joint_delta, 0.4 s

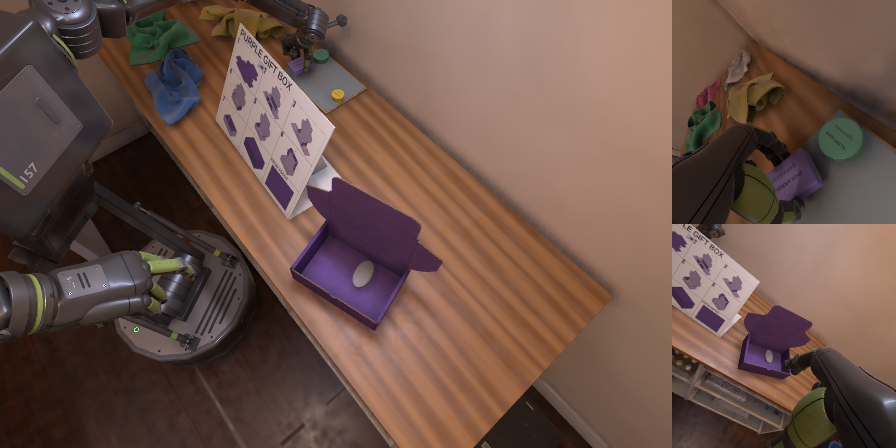R joints 107 64 -82 119 105 -68 5, 408 -170 1160, 1 1 -100, 60 80 2, 96, tips 15 -12 123, 24 105 124, 6 106 125, -10 40 66, -22 39 59. L joints 66 73 -108 53 79 -78 128, 267 704 801, -6 -6 -100, 78 -63 -1, 43, tips 15 -16 124, 24 -75 125, 7 -75 125, -10 -40 62, -21 -39 56. Torso joints 458. Base. Camera 700 -227 1666, -14 43 -89, 95 32 0

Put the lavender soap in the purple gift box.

R500500500499500500500500t500500500i500500500m500500500r500500500l500500500 L527525510533480470500486t501485498i499508499m500507498r500500496l500500497 B500500500
